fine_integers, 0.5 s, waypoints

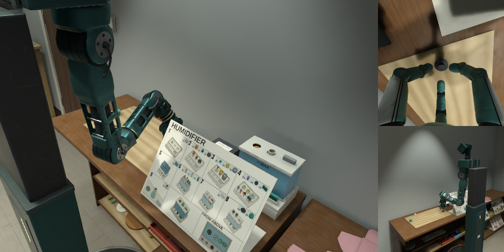R 407 37 59, 1 0 -100, -67 74 0, 40, tips 0 -29 153, 25 14 152, -24 14 152. Base. Camera -241 -630 752, 64 56 -52, 68 -73 5
40666,3695,5933,-11214,29295,-40,4010,0,-2867,15260,2456,1418,15244,-2427,1401,15226,0,0,0

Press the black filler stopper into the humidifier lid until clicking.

40634,3836,5241,-11235,29333,-35,3938,0,-2930,15191,2452,1485,15253,-2469,1394,15235,0,0,10
